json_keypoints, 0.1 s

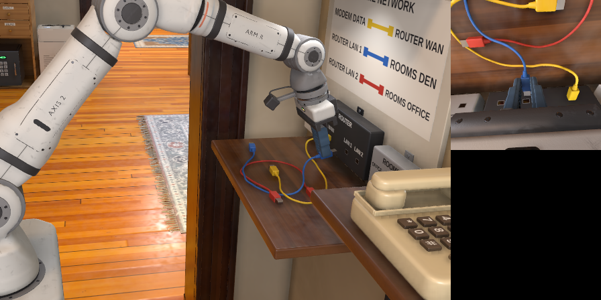R 736 61 930, 32 -2 -95, 9 100 0, 14. Camera 154 -910 1370, 32 87 -38, 94 -32 5
{"arm": {"points": [698.5, 64.3, 1044.2, 734.8, 44.5, 930.3, 737.7, 78.4, 930.4]}}

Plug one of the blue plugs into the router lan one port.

{"arm": {"points": [703.1, 64.9, 1046.8, 735.3, 51.8, 931.5, 737.2, 71.7, 931.5]}}
